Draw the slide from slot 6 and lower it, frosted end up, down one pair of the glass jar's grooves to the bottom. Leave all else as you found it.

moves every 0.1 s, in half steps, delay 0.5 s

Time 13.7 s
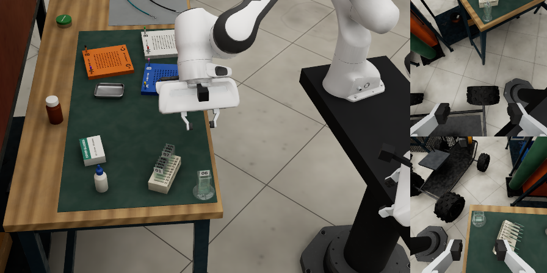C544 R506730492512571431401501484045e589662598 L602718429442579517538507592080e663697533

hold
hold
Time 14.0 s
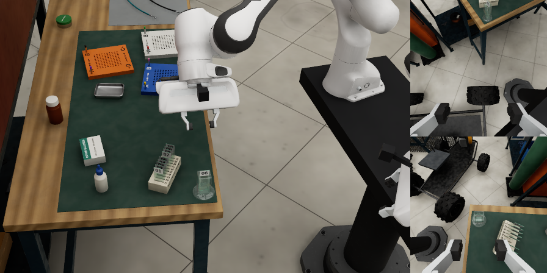C544 R506730492512571431401501484045e589662598 L602718429442579517537507592080e663697533

done
